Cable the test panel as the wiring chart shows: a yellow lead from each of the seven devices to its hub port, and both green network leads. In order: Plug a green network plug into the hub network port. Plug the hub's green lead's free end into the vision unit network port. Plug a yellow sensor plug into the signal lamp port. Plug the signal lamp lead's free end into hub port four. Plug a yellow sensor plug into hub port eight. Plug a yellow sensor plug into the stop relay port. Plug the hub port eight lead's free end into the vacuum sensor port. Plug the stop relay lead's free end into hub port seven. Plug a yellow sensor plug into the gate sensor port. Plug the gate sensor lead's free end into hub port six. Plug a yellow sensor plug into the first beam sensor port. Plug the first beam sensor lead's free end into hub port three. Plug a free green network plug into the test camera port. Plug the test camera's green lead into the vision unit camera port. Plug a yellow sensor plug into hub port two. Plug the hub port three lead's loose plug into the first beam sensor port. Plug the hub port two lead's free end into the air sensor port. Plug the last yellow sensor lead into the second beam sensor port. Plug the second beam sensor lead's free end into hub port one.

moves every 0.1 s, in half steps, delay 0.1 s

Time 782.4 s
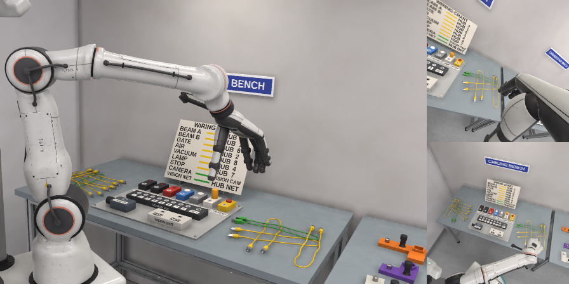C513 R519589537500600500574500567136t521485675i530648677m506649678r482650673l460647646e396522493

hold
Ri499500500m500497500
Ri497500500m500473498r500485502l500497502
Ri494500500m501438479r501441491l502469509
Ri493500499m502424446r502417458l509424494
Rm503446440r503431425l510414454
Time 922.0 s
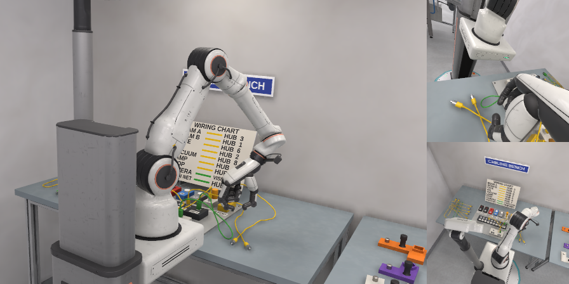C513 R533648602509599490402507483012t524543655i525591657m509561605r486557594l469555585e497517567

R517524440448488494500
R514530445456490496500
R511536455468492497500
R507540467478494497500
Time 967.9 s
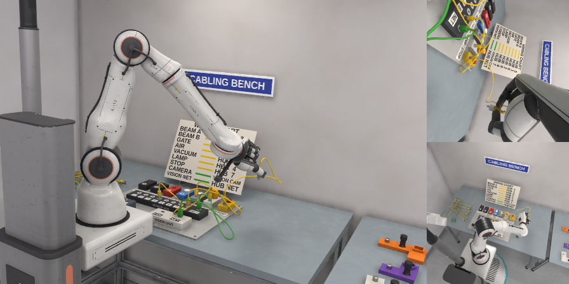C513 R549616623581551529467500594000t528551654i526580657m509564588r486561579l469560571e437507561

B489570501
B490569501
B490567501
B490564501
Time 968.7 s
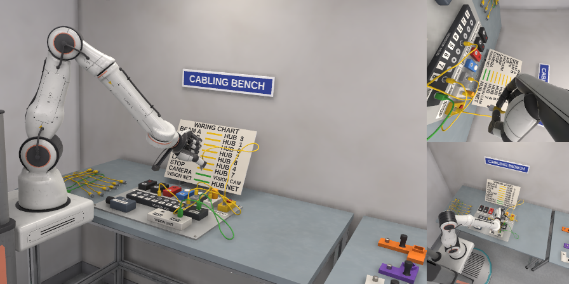C513 R496616645581551529467500594000t527551654i526580657m509564588r486561580l469560572e384507582

B494535500
B496527500
B497519500
B499510500
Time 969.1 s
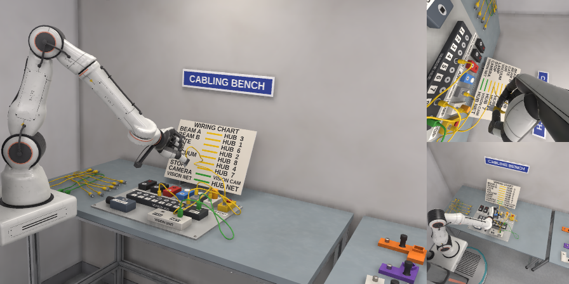C513 R481616651581551529467500594000t527551654i526580657m509564588r486561580l469560572e369507588

hold
hold
hold
hold
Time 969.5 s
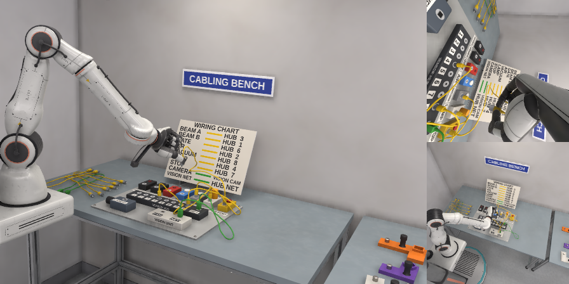C513 R479616652581551529467500594000t527551654i526580657m509564588r486561580l469560572e367507589

hold
R498504500
R500512500
R500522498
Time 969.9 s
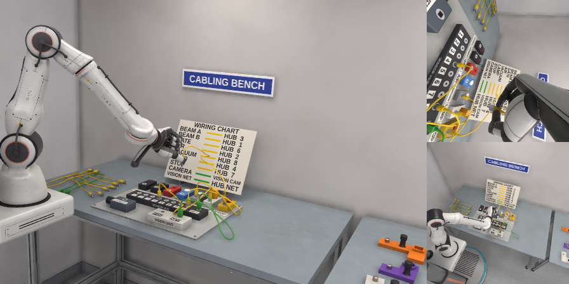C513 R479616652581551529466500594000t527551654i526580657m509564588r486561580l469560572e367508589

R500532498
R498542498
R498548498
R500552498
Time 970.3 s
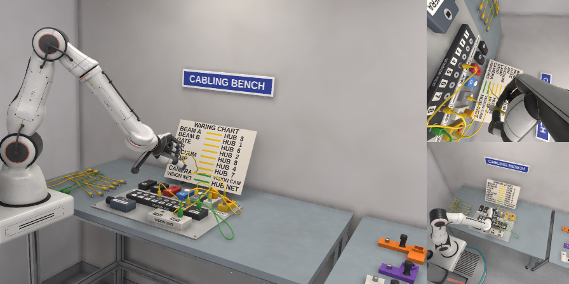C513 R479623652581551529466500594000t527551654i526580657m509564588r486561580l469560572e373509590

R500554498
R500554498
R500552498
R498552498
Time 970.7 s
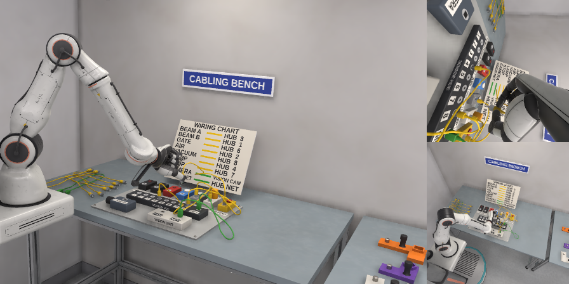C513 R479635652581551529466500594000t527551654i526580657m509564588r486561580l469560572e383513592

R498550498t500510496i502491495
R498544498
R500536498500502500500
R498524498
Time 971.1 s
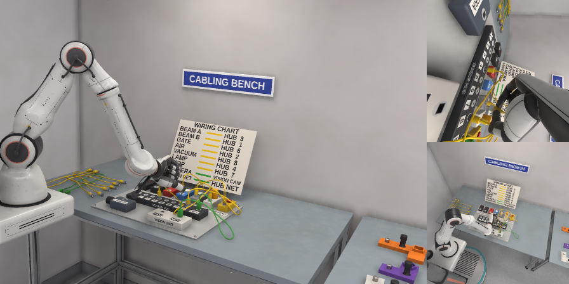C513 R479646651581551529466500594000t527551654i526580656m509564589r486561580l469560572e392518593

R498514500
R498506500
Rt500510495
hold
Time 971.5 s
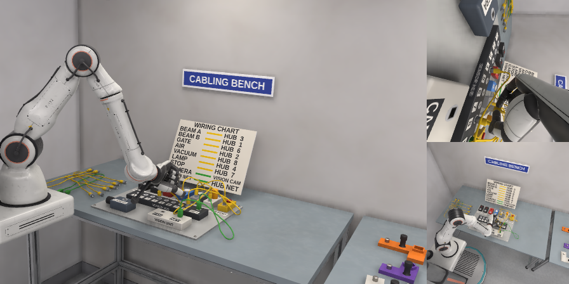C513 R480650651581551528467500594000t526551655i526580656m509564589r486561580l469560572e396520594

hold
hold
hold
R498502498500500498500
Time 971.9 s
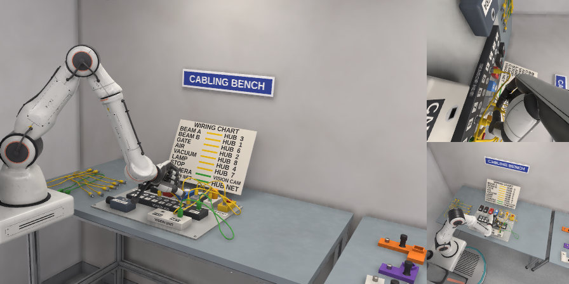C513 R480650651581551528467500594000t526551654i526580656m509564589r486561580l469560572e395520594

R497506495501500496500
R495512493499500494500
R493514493499500494500
R495514495501500494500t500511495i502489495
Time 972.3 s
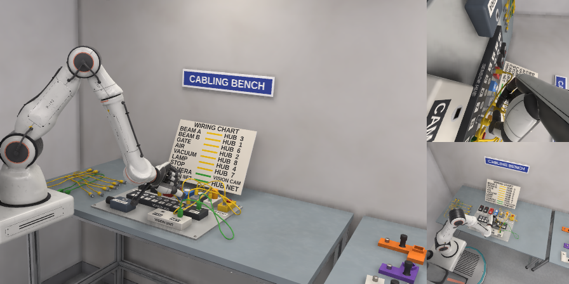C513 R479652650582549528467501594000t526551654i526580656m509564589r486561580l469560572e397521594

R496512497
R498510498
R498508498t500514494i502487493
R498508500t500511495i502489494r500500499
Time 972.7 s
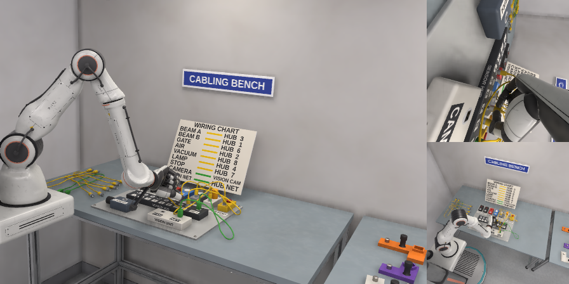C513 R479654650583547529467501594000t526551655i526580657m509564589r486561580l469560572e400524594

R498508500t500512495i502488494
R498508498t501515493i503485492
R498510498t502517492i503483491
R500512498t502519490i503481489
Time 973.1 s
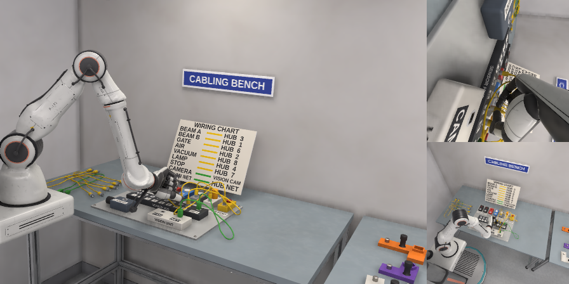C513 R479656650583547529467501594000t525551655i526580657m509564589r486561579l469560572e401525595

R498514498t503521489i503478487
R499516496t504523488i502476485
R499516496
R498514498
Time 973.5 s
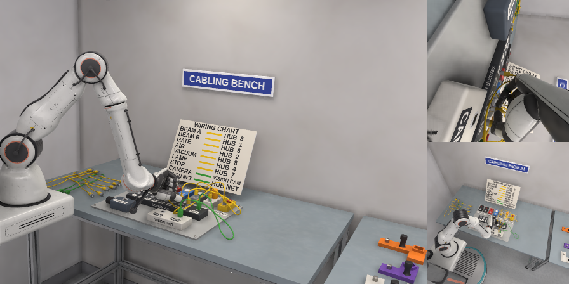C513 R479657650584547529467501594000t522552654i526580657m509564589r486561579l469560572e402526595

R500512500
hold
hold
R498510498
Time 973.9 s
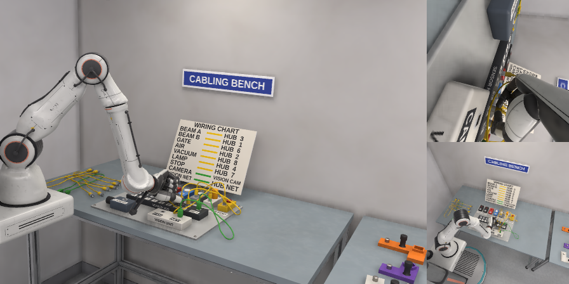C513 R479658650583547529467501594000t522552654i526581657m509564589r486561579l469560572e403526595

hold
hold
R498512498
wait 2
Rt505520489i504479487m500499502r500500501l501499502
R498510498t504509495i502491493m500498507r499500504l501500504
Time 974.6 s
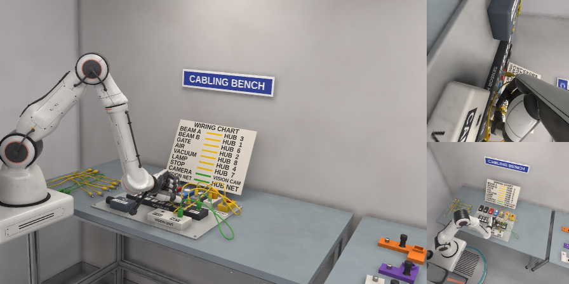C513 R479658650584547529467501594000t522552654i526581657m509564589r486561579l469560572e403526595

Rt503495501i499505498m500498512r500497510l501498506
Rt502489502i498511499m499501511r500496511l501497506
Rt502488502i498511500m499501506l501498505
Rt500493500i498509501m500500503r500498504l500499502
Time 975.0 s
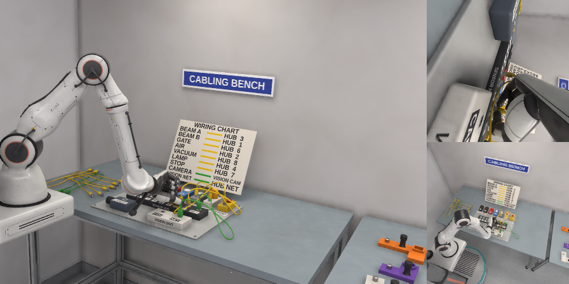C513 R478660650583548529467501594005t524548655i525585655m509562600r486558589l469557578e404527595

Ri499505500m500500502r500500503l500500502
Rt500501499m500500502l500500502
R498498500t500501500i500501500m500500502l500500502
R498496500t500503500i499502500m500499502l501499503
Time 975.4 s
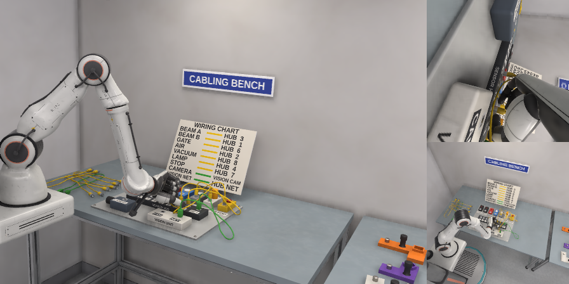C513 R479660650583547529467501594017t524541655i524595656m509563603r486557593l469557581e404527595

R498494500t500505499i500497499m500499500r500500499l501499502
R498494500t501509497i501492497m500499496r500500496l501500498
R496494499t501512495i502488495
R494492499t500495501i500500501m500500502r500500501l500500502
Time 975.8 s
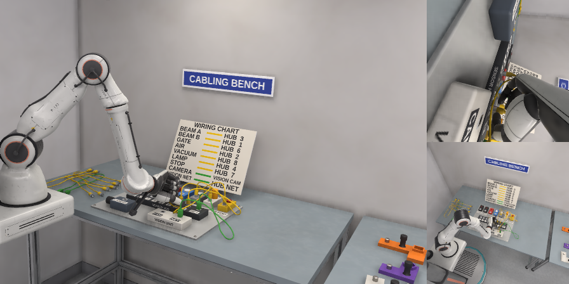C513 R479659650583547529467501594009t524547653i525592655m509562603r486557593l470556583e403526595

R486488496m500500503l500500503
R477482493t499490503i498506504m500500503
R473470490t500497501i499503502m500500502l500500501
R475454490i499502502
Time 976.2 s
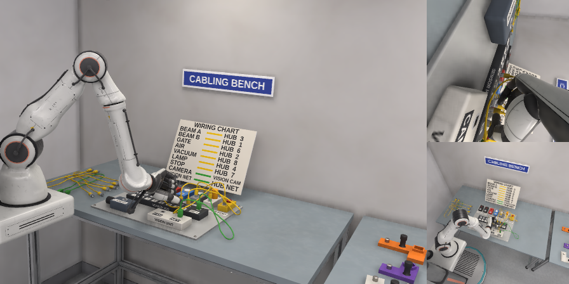C513 R476657649583547529467501594013t524542654i525591656m509561604r486557594l470556584e401524594

R477438493
R482424495
R486428496i500499499
R492446497
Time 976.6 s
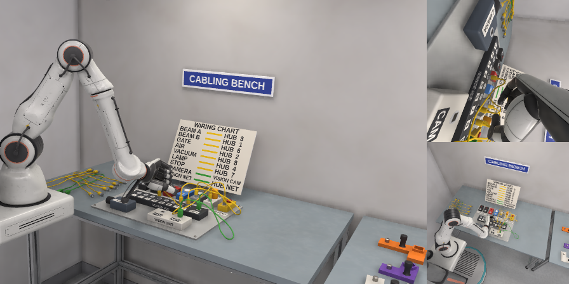C513 R471644647584547529467501594014t525542655i524593658m509561606r486557594l469556585e387515592

R496470499
Ri500499499
R500496500
hold
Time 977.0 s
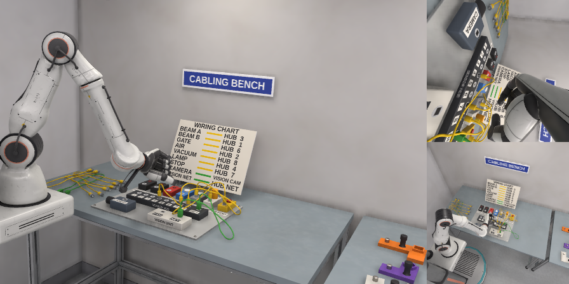C513 R470636647583547528467501594014t525542655i524592657m509561606r486557594l469556585e379511590

hold
R499498506502502500500t499494500i499506500
R500496512506504501500t498488503i498511503
R499492522510506499500t495485512i497515513
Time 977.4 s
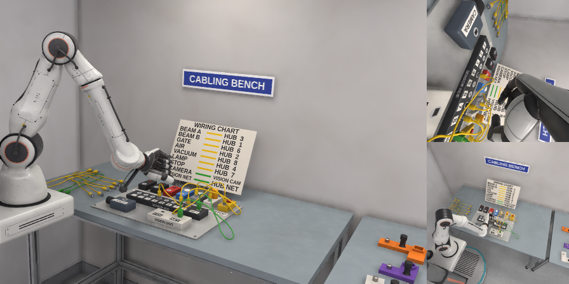C513 R470636648584547528468500595018t524539655i524595657m509561606r486557594l469556585e379511590

R500488530514508500500t498486519i498513519
R498486544518510501500t499490516
R499484550522514499500i500503506
R496486552524514500500
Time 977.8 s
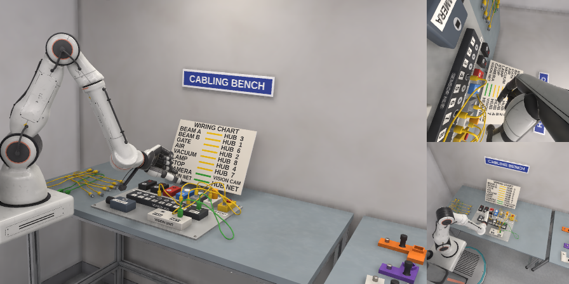C513 R471633655585545527475489596044t521521674i521611676m509561606r486557594l469556585e380512593

R494486554526514502500
R492486555526512502500
R490488555526512500500
R490490553526512500500
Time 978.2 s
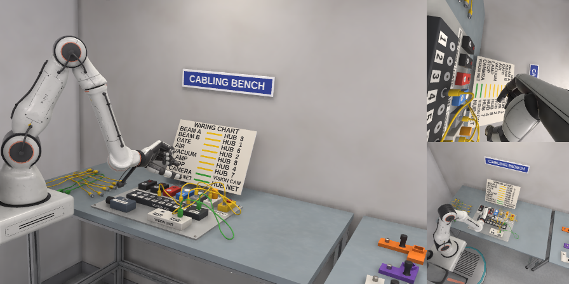C513 R470630667587542526486470594045t521521676i521612676m509561606r486557594l469556585e382514600

R488492555528512502500
R484494554528512504500
R482498552528512504500
R480500552528512504500
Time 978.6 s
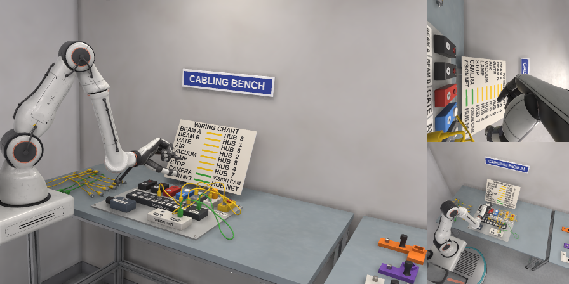C513 R467629679588540526496452587045t521521675i521612676m509561606r486557594l469556585e385518610

R478500553528510504500
R476500555527510506500
R474502555529512508500
R470502554529512508500
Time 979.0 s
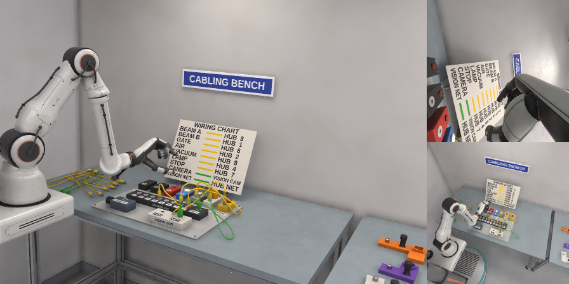C513 R463629691588539526507434575045t521521675i521612676m509561606r486557594l469556585e385523623

R468502556529512508500
R463502557531512511500
R459502559532512513500
R452502562534512515500
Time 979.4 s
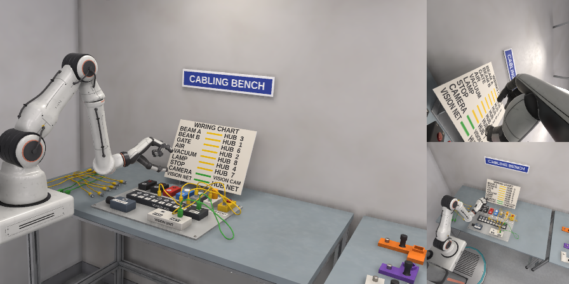C513 R455630704587541528519420557045t521521675i521612676m509561606r486557594l469556585e380529635

R448502563536514517500
R440502564535514521500
R431502569537514524500
R423502570539516526500
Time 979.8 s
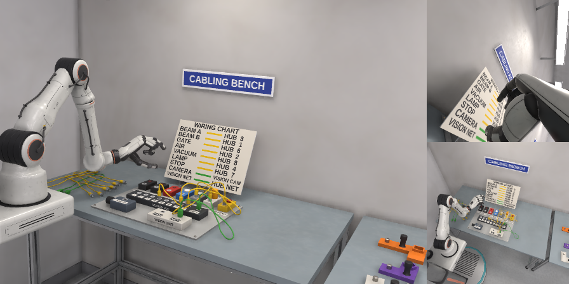C513 R443631718583546531537412531045t521521675i521612676m509561606r486557594l469556585e369534646

R417504571538516530500
R409502567536516532500
R403500567533516535500
R398502564533514537500
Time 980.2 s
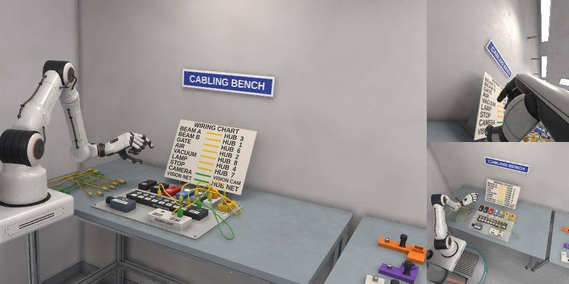C513 R424633734576554536558418500045t521521675i521612676m509561606r486557594l469556585e354537653

R397502558529514539500
R395504553525514538500
R394504549523512538500
R390508546520512539500
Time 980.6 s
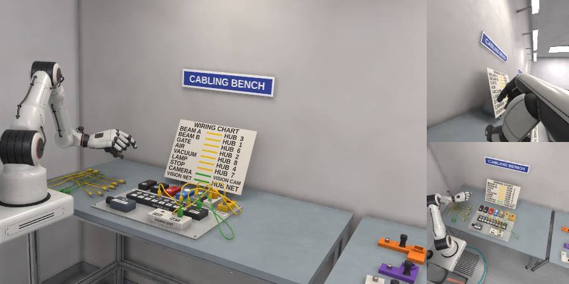C513 R401635748564565541576440476045t521521675i521612676m509561606r486557594l469556585e341539655

R391508541517512539500
R390512536512510540500
R390516530511508538500
R389518526509508538500
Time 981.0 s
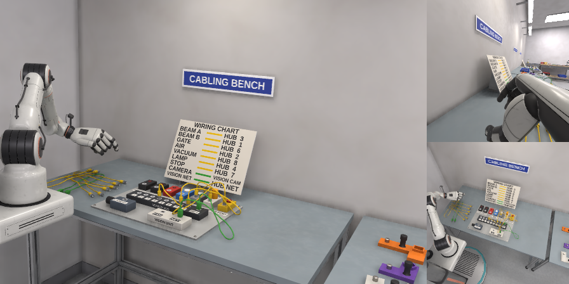C513 R375638757548575545587467462045t521521675i521612676m509561606r486557594l469556585e332541655

R390522522505508537500
R404524518503508533500
R419530514502506529500
R444536512501502522500
